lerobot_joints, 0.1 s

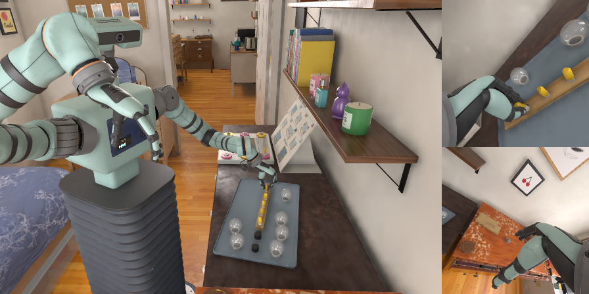R joints 98 89 -49 100 132 -116 75, 453 -331 493, 0 0 -100, 100 0 0, 81, tips 13 -10 103, 18 89 104, 3 90 105. L joints 18 40 -18 111 46 -104 87, 475 309 43, 0 0 -100, -91 -41 0, 6, tips 12 -27 104, 18 -46 106, 4 -46 105. Torso joints 300. Base. Camera 810 -661 713, -44 79 -43, 88 48 -2
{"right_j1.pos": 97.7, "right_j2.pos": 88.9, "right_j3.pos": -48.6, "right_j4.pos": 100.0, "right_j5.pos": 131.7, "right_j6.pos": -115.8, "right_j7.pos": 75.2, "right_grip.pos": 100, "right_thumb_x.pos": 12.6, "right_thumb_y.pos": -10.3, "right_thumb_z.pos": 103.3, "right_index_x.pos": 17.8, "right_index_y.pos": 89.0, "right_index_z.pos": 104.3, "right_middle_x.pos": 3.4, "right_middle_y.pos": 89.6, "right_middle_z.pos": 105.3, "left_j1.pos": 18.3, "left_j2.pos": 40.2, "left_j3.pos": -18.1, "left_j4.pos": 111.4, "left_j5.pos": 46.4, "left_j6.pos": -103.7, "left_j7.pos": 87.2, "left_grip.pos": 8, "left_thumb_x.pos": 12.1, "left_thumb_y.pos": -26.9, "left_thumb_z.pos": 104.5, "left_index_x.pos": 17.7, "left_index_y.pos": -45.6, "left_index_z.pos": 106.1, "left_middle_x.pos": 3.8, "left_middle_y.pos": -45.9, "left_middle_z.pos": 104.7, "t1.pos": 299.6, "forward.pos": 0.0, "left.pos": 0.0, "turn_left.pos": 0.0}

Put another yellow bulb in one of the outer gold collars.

{"right_j1.pos": 97.7, "right_j2.pos": 89.0, "right_j3.pos": -48.6, "right_j4.pos": 100.1, "right_j5.pos": 131.7, "right_j6.pos": -115.8, "right_j7.pos": 75.2, "right_grip.pos": 100, "right_thumb_x.pos": 12.6, "right_thumb_y.pos": -10.3, "right_thumb_z.pos": 103.3, "right_index_x.pos": 17.8, "right_index_y.pos": 89.0, "right_index_z.pos": 104.3, "right_middle_x.pos": 3.4, "right_middle_y.pos": 89.6, "right_middle_z.pos": 105.3, "left_j1.pos": 19.1, "left_j2.pos": 40.4, "left_j3.pos": -16.2, "left_j4.pos": 113.6, "left_j5.pos": 49.8, "left_j6.pos": -108.4, "left_j7.pos": 88.3, "left_grip.pos": 0, "left_thumb_x.pos": 12.6, "left_thumb_y.pos": -31.1, "left_thumb_z.pos": 103.4, "left_index_x.pos": 17.3, "left_index_y.pos": -41.2, "left_index_z.pos": 104.7, "left_middle_x.pos": 3.8, "left_middle_y.pos": -45.5, "left_middle_z.pos": 104.4, "t1.pos": 299.7, "forward.pos": 0.0, "left.pos": 0.0, "turn_left.pos": 0.0}
